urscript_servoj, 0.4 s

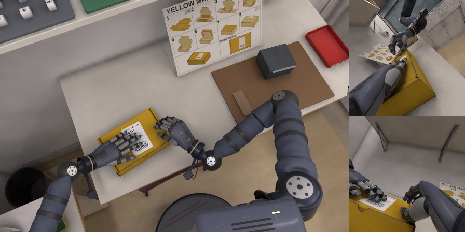R joints 67 40 -116 127 134 78 -53, 474 -26 953, 68 48 -55, 63 0 78, 16, tips 15 32 124, 21 63 125, 4 63 125, -13 63 122, -27 65 109. L joints 57 58 -75 101 121 -45 -70, 473 141 886, 6 -32 -95, -6 94 -32, 29, tips 55 -104 74, 25 -143 98, 0 -152 102, -18 -146 97, -40 -123 85. Torso joints 695. Base. Camera 173 81 1945, 31 -18 -94, -49 -87 0
servoj([1.1688, 0.6903, -2.0188, 2.2224, 2.3305, 1.3550, -0.9303]) # right
rq_move(212) # right
set_thumb([0.015, 0.032, 0.124]) # right
set_index([0.021, 0.063, 0.125]) # right
set_middle([0.004, 0.063, 0.125]) # right
set_ring([-0.013, 0.063, 0.122]) # right
set_little([-0.027, 0.065, 0.109]) # right
servoj([0.9948, 1.0112, -1.3074, 1.7624, 2.1197, -0.7922, -1.2216]) # left
rq_move(179) # left
set_thumb([0.055, -0.104, 0.074]) # left
set_index([0.025, -0.143, 0.098]) # left
set_middle([0.000, -0.152, 0.102]) # left
set_ring([-0.018, -0.146, 0.097]) # left
set_little([-0.040, -0.123, 0.085]) # left
set_torso([0.695])
set_base([0.000, 0.000, 0.0000])

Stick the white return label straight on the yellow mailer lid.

servoj([1.1679, 0.6857, -2.0176, 2.2138, 2.3323, 1.3524, -0.9278]) # right
rq_move(197) # right
set_thumb([0.015, 0.026, 0.125]) # right
servoj([0.9712, 1.1044, -1.3301, 1.8505, 2.1152, -0.7802, -1.2461]) # left
rq_move(217) # left
set_thumb([0.056, -0.103, 0.074]) # left
set_index([0.028, -0.140, 0.101]) # left
set_middle([0.004, -0.145, 0.110]) # left
set_ring([-0.017, -0.146, 0.097]) # left
set_little([-0.040, -0.123, 0.084]) # left
set_base([0.000, 0.000, -0.0001])
